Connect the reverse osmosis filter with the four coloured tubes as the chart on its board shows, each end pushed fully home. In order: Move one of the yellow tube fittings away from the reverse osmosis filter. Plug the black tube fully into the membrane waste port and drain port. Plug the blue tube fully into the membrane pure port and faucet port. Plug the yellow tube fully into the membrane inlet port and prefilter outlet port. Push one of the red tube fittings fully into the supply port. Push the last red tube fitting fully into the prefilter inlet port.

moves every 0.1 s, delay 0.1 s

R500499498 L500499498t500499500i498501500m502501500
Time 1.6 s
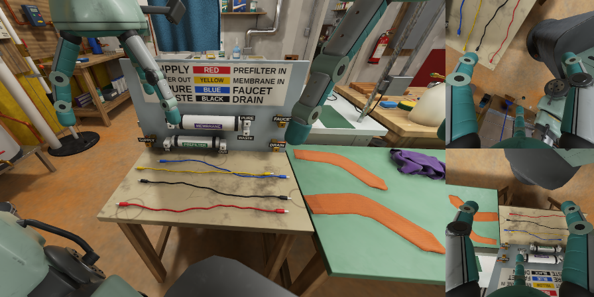C537 R535519292500600500413500548142t500418647i571541647m429541647e584484248 L466526314500600500588500452142t500582647i571459647m429459647e404486286 E528537

Lt500493500i491505501m509505501
Lt500475506i475514506m525514506
Lt500474505i470518505m530518505
Lt500475503i471517503m529517503
R501499498 Lt500484500i473516500m527516500
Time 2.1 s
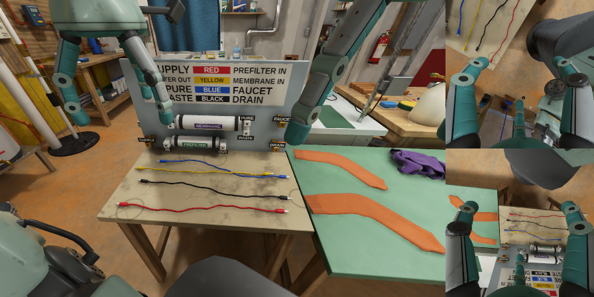C537 R535519292500600500413500548142t500418647i571541647m429541647e584484248 L466526313500600500588500452095t500558652i547473652m453473652e404486286 E528537

Lt500488498i476514498m524514498
Lt500488497i478513497m522513497
Lt500489495i478512495m522512495
Lt500492497
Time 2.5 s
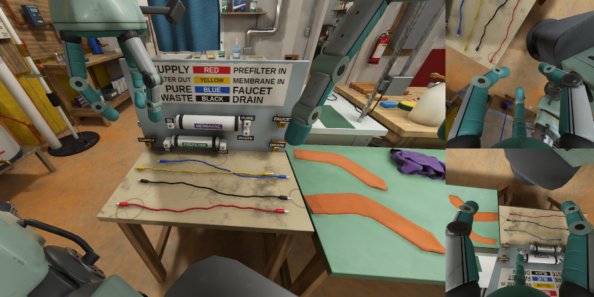C537 R535519292500600500413500548142t500418647i571541647m429541647e584484248 L466526313500600500587500452041t500541649i519489650m481489650e404486286 E528537

Li491505497m509505497
hold
hold
hold
hold
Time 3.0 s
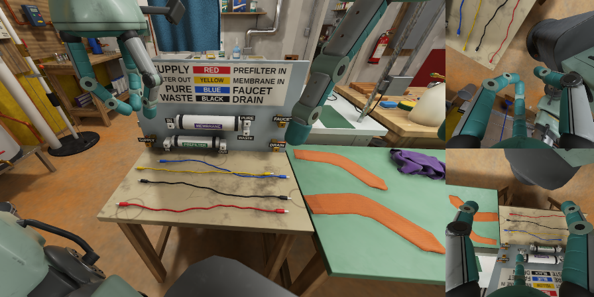C537 R535519292500600500413500548142t500418647i571541647m429541647e584484248 L466526313500600500587500452019t500536647i508496647m492496647e404486286 E528537

L501498498
L501497497
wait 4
Rt500507500i492496501m508496501
Rt500522505i477487505m523487505
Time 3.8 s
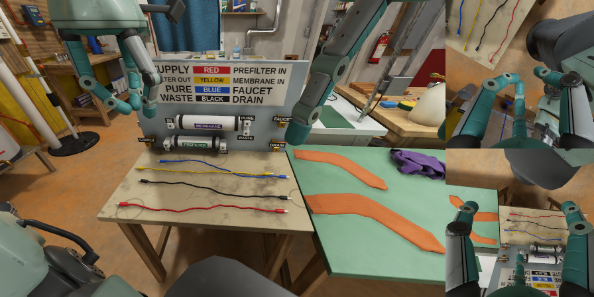C537 R535519292500600500413500549142t500418647i571541647m429541647e584484248 L466526313500600500587500452019t500536647i508496647m492496647e404486285 E528537

Rt500526505i469482506m531482506
Rt500526504i470482503m530482503
Rt500518500i473484500m527484500
Rt500513498i474485497m526485497
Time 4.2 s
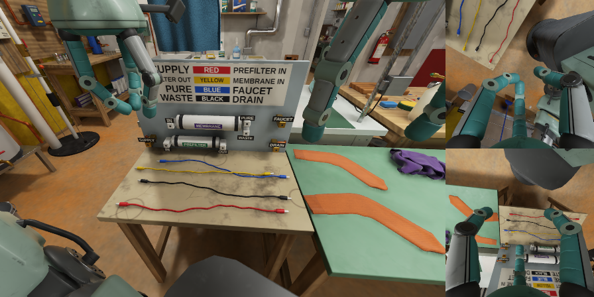C537 R535519292500600500413500548080t500447652i539523652m461523652e584484248 L466526313500600500587500452019t500536647i508496647m492496647e404486285 E528537

Rt500510497i477487497m523487497
Rt500511495i479488495m521488495
Ri485492496m515492496
Rt500504498
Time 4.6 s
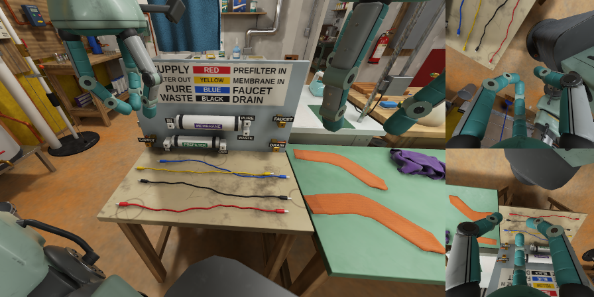C537 R535519292500600500413500548029t500462648i513507649m487507649e584484248 L466526313500600500587500452019t500536647i508496647m492496647e404486285 E528537

Rt500501500
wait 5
R501498497
hold
hold
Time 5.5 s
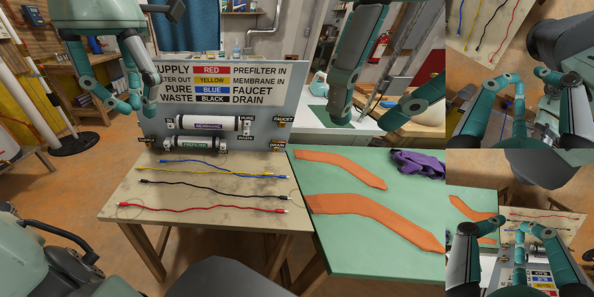C537 R535519292500600500413500549019t500464647i507505647m493505647e585483248 L466526313500600500587500452019t500536647i508496647m492496647e404486285 E528537

hold
hold
B501501503
B505505514
B511511530
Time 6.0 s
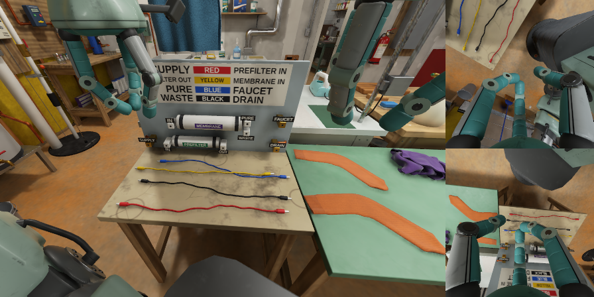C537 R535519292500600500413500549019t500464647i507505647m493505647e584484249 L466526313500600500587500452019t500536647i508496647m492496647e404486286 E528537

B517517547
B522522560
B525525569
B527527573
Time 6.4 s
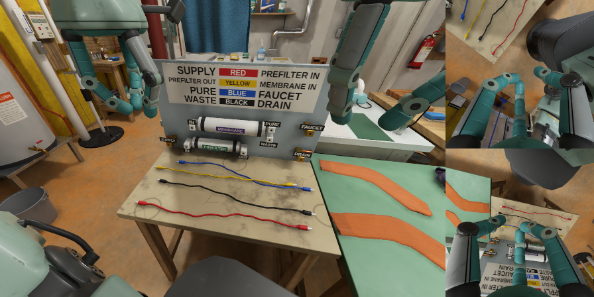C537 R535519292500600500413500549019t500464647i507505647m493505647e584484249 L466526314500600500588500452019t500536647i508496647m492496647e404485286 E528537

B526526573
B524524568
B520521558
B516516544
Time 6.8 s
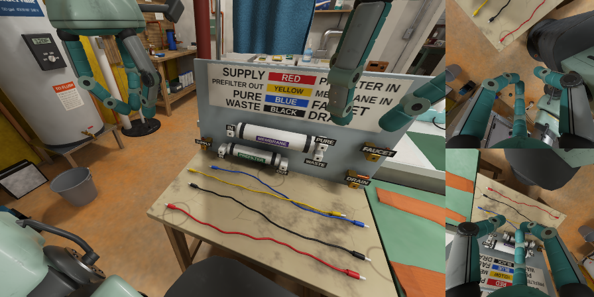C537 R535519291500600499413501548019t500464647i507505647m493505647e585483247 L466526313500600500588499452019t500536647i508496647m492496647e404486284 E528537

B510510528
hold
hold
hold
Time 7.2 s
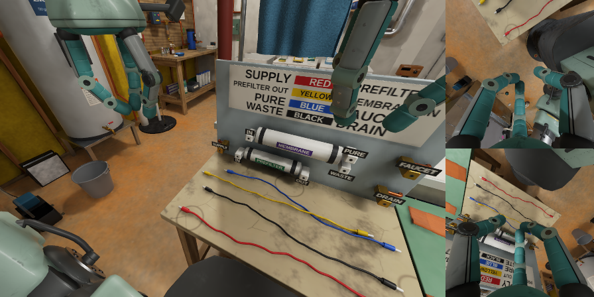C537 R535519291500600500413500549019t500464647i507505647m493505647e585483247 L466526312500600500588500452019t500536647i508496647m492496647e405485284 E528537

hold
hold
L499500502
hold
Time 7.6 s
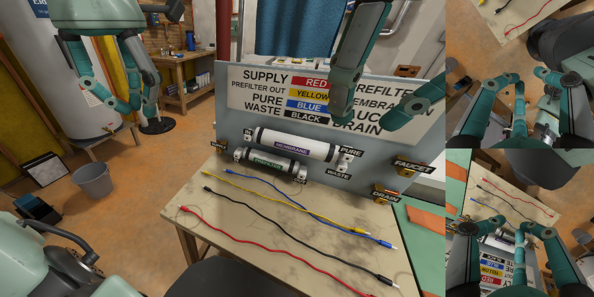C537 R535519292500600500413500548019t500464647i507505647m493505647e584483248 L466526313500600500587500452019t500536647i508496647m492496647e404486286 E528537

hold
hold
hold
hold
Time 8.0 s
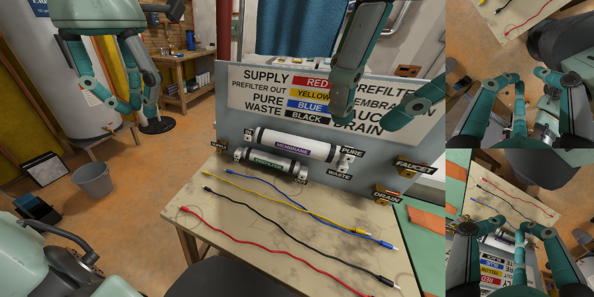C537 R535519292500600500413500548019t500464647i507505647m493505647e585483248 L466526313500600500588500452019t500536647i508496647m492496647e404485286 E528537

hold
hold
E488502
E462506
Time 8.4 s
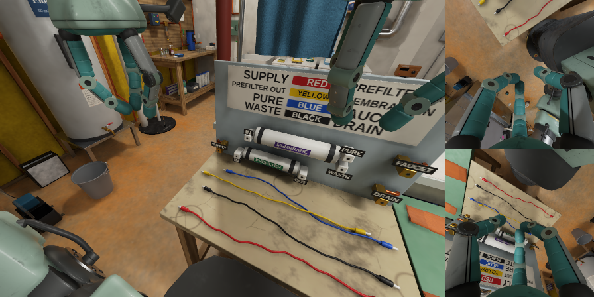C537 R534519292500600500412500548019t500464647i507505647m493505647e584483248 L466526313500600500588500452019t500536647i508496647m492496647e404485285 E528537

E430512
E406516
E402517
E420513
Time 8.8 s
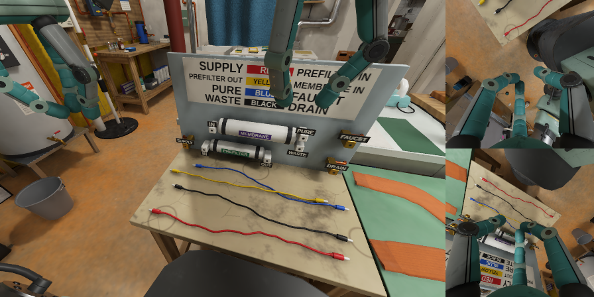C540 R513518300500600500402500518019t500464647i507505647m493505647e574482274 L441524299500600500598500482019t500536647i508496647m492496647e391484253 E510540

hold
hold
hold
hold
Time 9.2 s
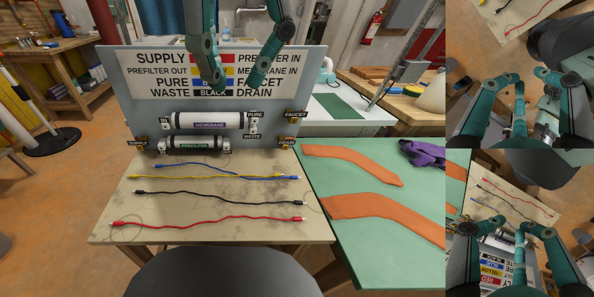C542 R501517301500600500400500502019t500464647i507505647m493505647e565482286 L430524288500600500600500498019t500536647i508496647m492496647e389484235 E500541

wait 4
L502499498
L502499498500499499500
L503500498500498498500
L504501497499497497500
L505502497499496496500
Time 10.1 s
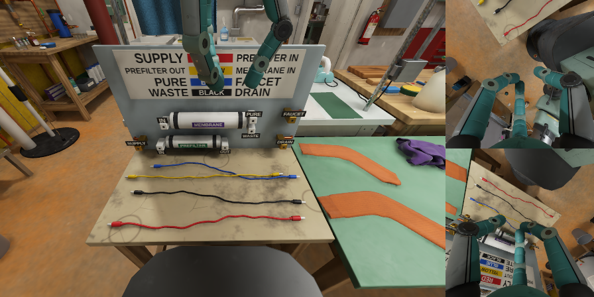C542 R501517301500600500400500501019t500464647i507505647m493505647e565482286 L431524288502600500600498500019t500536647i508496647m492496647e388484234 E500541

L506502496499495495500e496503500
L507502495498494493500e496504498
L507502494498493492500e495504498
L509503494497492491500e493506499
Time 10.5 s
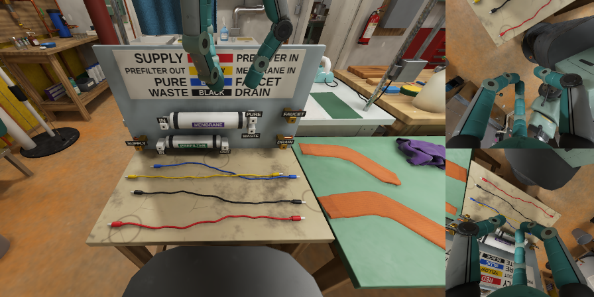C542 R501517301500600500400500501019t500464647i507505647m493505647e565482286 L432525287508600498600492506019t500536647i508496647m492496647e387486234 E500541

L510503494497491490500e492507500
L512503494496490489500e491508500
L513502493495489488500e490509499
L514502492494488487500e489510499
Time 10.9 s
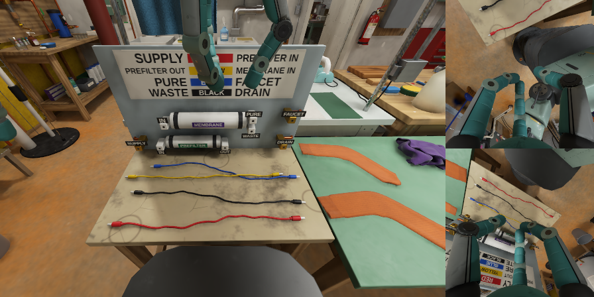C542 R501517301500600500400500501019t500464647i507505647m493505647e565482286 L436527285520598495597481517019t500536647i508496647m492496647e384488233 E500541

L515501491493487485500e489511498
L516500491492486484500e488513498
L517498491490485483500
L519496491488484483500
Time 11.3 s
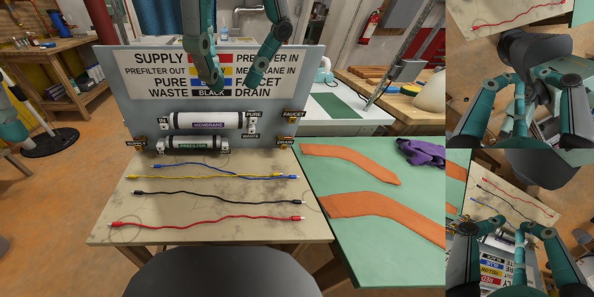C542 R501517301500600500400500501019t500464647i507505647m493505647e565482286 L441527282537592491589468533019t500536647i508496647m492496647e380492232 E500541

L520494491486483482500
L521492490484482481500
L520490490482482480500e484519499
L520487491480481479500e483521500
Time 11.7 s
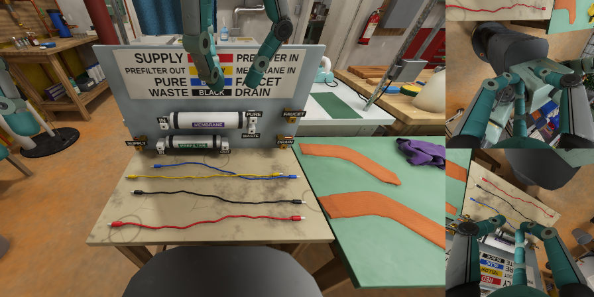C542 R501517301500600500400500501019t500464647i507505647m493505647e565482286 L448525279557581486572458556019t500536647i508496647m492496647e376497231 E500541

L519483492477481478500e483522501
L519480493474481478500e484522500
L518477494471481477500e485523500
L516474495468482477500e485524501
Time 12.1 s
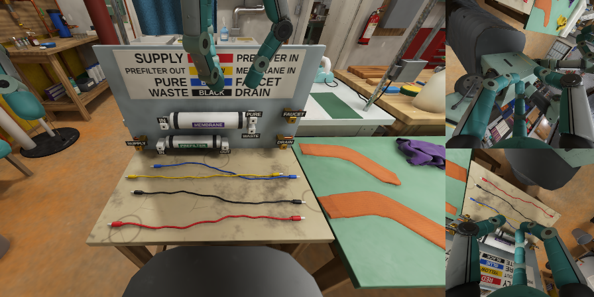C542 R501517301500600500400500501019t500464647i507505647m493505647e565482286 L455519277579559482546463580019t500536647i508496647m492496647e370504231 E500541

L513471497465483476500e484525501
L509469499462484476500e485526502
L506467502458486476500e485527503
L502466504455488476500e486528503
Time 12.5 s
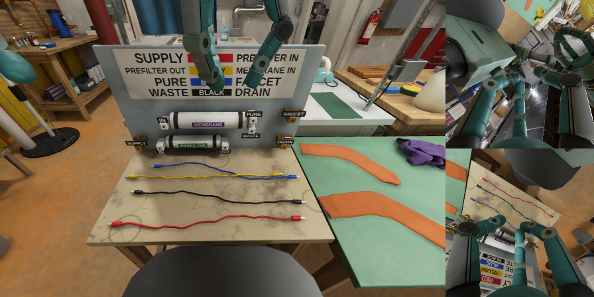C542 R501517301500600500400500501019t500464647i507505647m493505647e565482286 L459509276594528481522491597019t500536647i508496647m492496647e365513231 E500541

L499466508452491476500e486529505
L495467511449494476500e487529505
L491469515446497475500e488530506
L487471519444500475500e488532506
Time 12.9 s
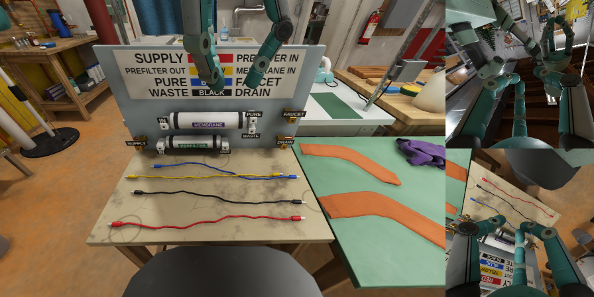C542 R501517301500600500400500501019t500464647i507505647m493505647e565482286 L458497279599492486516541590019t500536647i508496647m492496647e361522232 E500541

L484475523442503475500e489533508
L482480526440507475500e490533509
L481486530438510475500e491534509
L482491533440511474500e492534510
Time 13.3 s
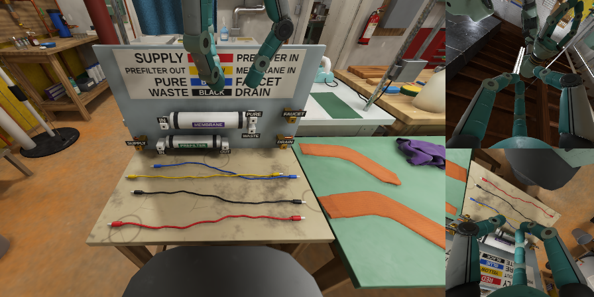C542 R501517301500600500400500501019t500464647i507505647m493505647e566482286 L453488288591459500536581545019t500536647i508496647m492496647e358533235 E500541

L486496534455503479500e493534511
L492497529480489488500e495531512
L496496524505474501500e496526511
L497495518520464510500e498523510
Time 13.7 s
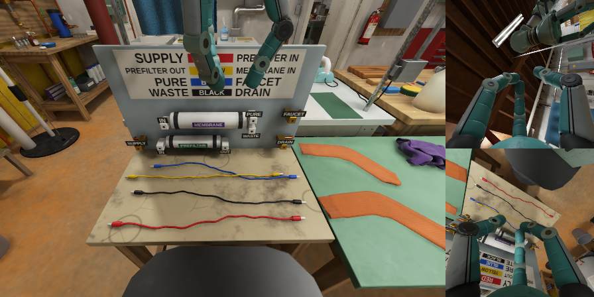C542 R501517301500600500400500501019t500464647i507505647m493505647e566482286 L448486300581445522555583507019t500536647i508496647m492496647e356543238 E500541

L494496515525460516500
L490498513525460519500
L486501511524460522500
L482504512521461523500
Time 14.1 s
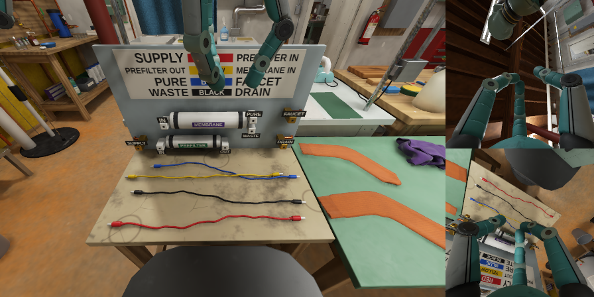C542 R501517301500600500400500501019t500464647i507505647m493505647e565482286 L445486306575450542528583549019t500536647i508496647m492496647e355551241 E500541

L477513519512466521500
L475526532495477512500e501525508
L478538542480488501500e502525513
L486545546471497492500e503523518
